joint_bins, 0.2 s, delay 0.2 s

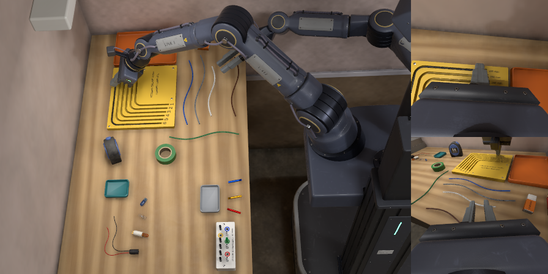R joints -34 101 67 44 -31 40 116, 317 483 893, -37 82 -44, 91 41 0, 20. L joints 50 36 -25 69 -23 24 -136, 278 837 880, 0 64 -77, 100 0 0, 0. Torso joints 461. Camera -838 413 2368, 52 7 -85, 1 -100 -8

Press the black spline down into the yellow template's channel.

128 128 128 128 128 128 128 46 129 129 128 127 128 128 128 0 128
